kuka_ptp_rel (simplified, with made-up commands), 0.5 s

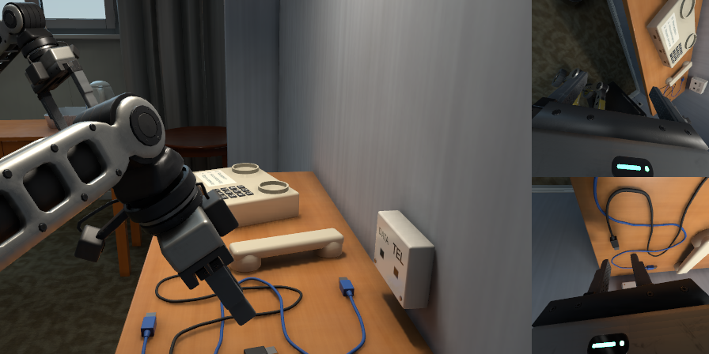R joints 142 86 -126 126 -100 81 -131, 411 -367 78, 48 -7 -88, 16 99 0, 36. L joints 102 78 -60 123 115 -94 83, 346 254 185, 31 -35 -88, 43 -78 46, 110. Torso joints 307. Base. Camera 235 -752 347, 46 83 -30, 88 -48 0

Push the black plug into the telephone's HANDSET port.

R: PTP_REL {A1 -0.57, A2 2.07, A3 -0.13, A4 -0.01, A5 -1.92, A6 -0.55, A7 -1.58}
L: PTP_REL {A1 0.03, A2 -0.06, A3 0.01, A4 0.01, A5 0.00, A6 -0.03, A7 0.07}
